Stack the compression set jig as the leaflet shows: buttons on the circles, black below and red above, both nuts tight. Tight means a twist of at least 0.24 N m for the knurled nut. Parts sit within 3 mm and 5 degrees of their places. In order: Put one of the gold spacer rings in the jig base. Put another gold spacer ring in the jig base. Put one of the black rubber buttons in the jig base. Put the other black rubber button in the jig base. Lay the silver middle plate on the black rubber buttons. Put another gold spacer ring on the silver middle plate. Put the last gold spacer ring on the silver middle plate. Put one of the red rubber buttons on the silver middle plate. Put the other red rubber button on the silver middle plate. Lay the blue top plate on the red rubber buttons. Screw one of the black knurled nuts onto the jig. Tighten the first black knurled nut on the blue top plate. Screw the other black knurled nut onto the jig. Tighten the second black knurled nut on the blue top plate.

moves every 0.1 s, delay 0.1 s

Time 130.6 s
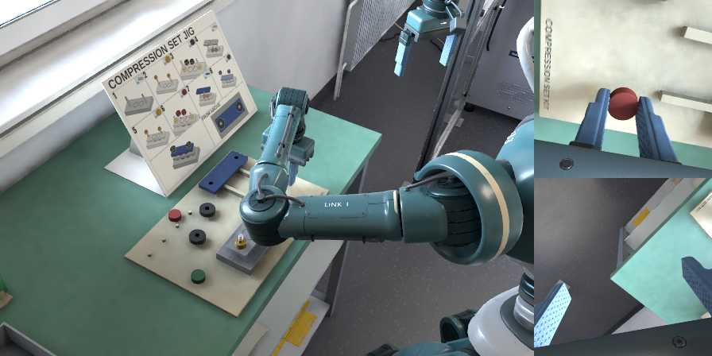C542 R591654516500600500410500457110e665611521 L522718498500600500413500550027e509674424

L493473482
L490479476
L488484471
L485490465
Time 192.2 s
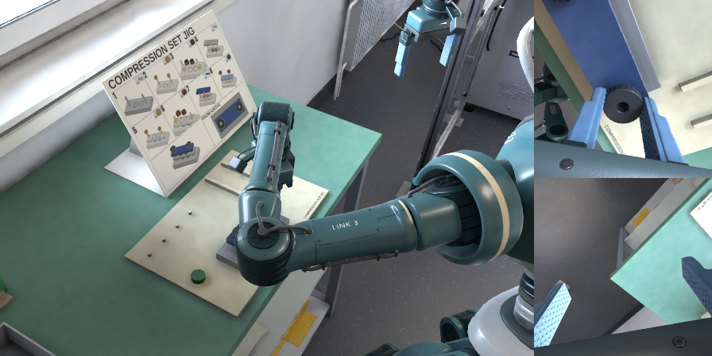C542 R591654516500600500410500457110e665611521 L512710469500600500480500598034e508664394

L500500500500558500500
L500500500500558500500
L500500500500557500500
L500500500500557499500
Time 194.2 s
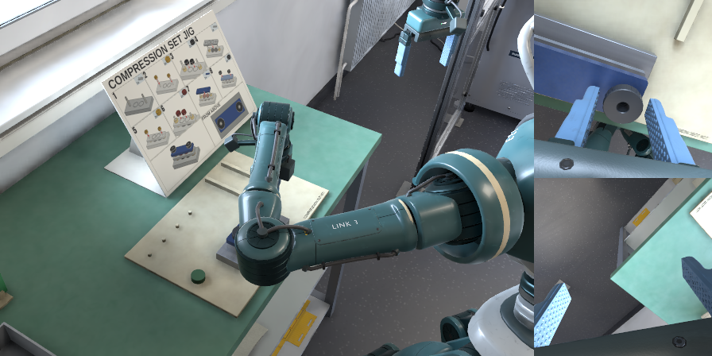C542 R591654516500600500410500457110e665610521 L512711469500600500532500595046e508664395

L500500500500443501500
L500500500500443501500e499497500
L500500500500443500500
L500499500500443500500
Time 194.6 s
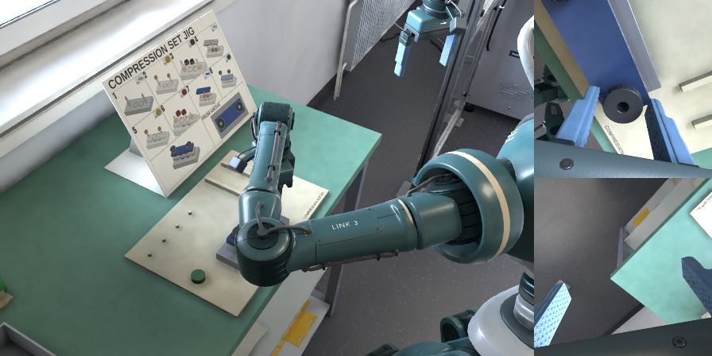C542 R591654516500600500410500457110e665611520 L512711469499600500443500582046e507664394

L500500499500443500500
L500501500500443501500
L500500500500443501500
L500500500500443500500
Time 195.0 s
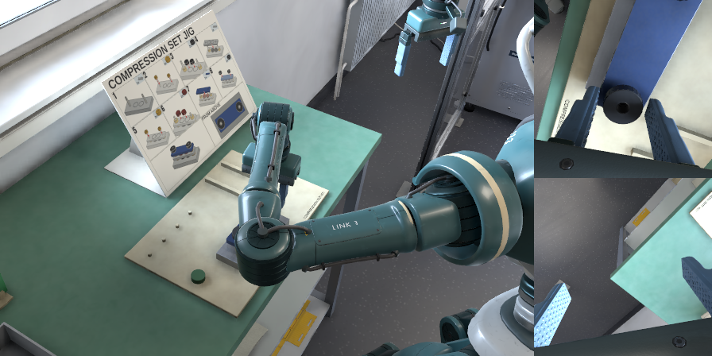C542 R591654516500600500410500457110e665611520 L512711469499600500401499514046e507664395

L500500500500443500500
L500500500500442500500
L500500500500442500500
L500500500500443500500
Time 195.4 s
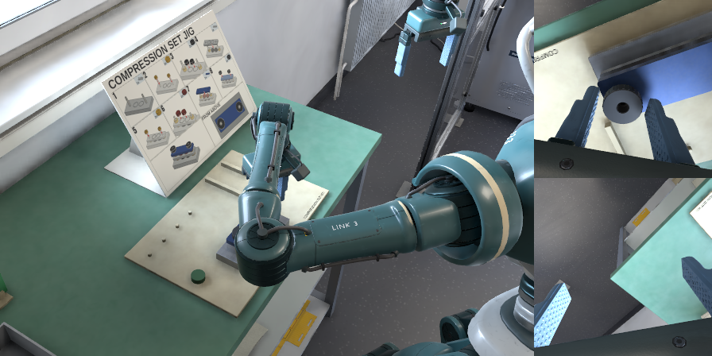C542 R591654516500600500410500457110e665611520 L512711469500600500422500437046e507665395

L500500500500443501500
L500500500500443501500
L500500500500442501500
L500500500500443500500e500497500
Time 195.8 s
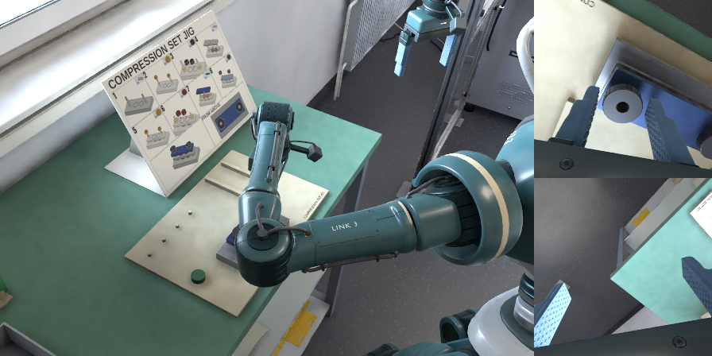C542 R591654516500600500410500457110e665611520 L512711469500600500493500400046e508665395

L500500500500443500500
L500500500500443501500
L500501500500443501500
L500500501500446501500
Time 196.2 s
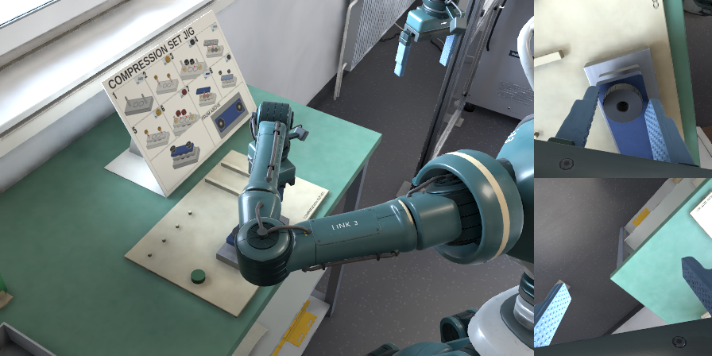C542 R591654516500600500410500457110e665610521 L512711469500600499568500427046e508665395

L500499500500463500500
L500500500500482500479
hold
hold
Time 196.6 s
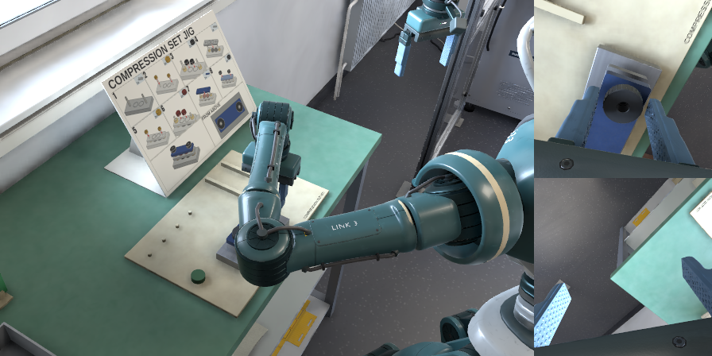C542 R591654516500600500410500457110e665610521 L512711469500600500593500464039e508665395

L500500500
hold
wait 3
L500500500500523500500
L500500500500546500500
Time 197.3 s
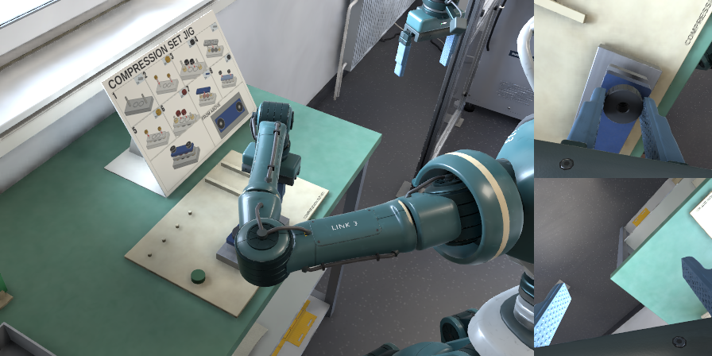C542 R591654516500600500410500457110e665610521 L512711469500600500592500461034e508665395

L500500500500557499500
L500500500500557499500
L500500500500558499500
L500500500500557499500
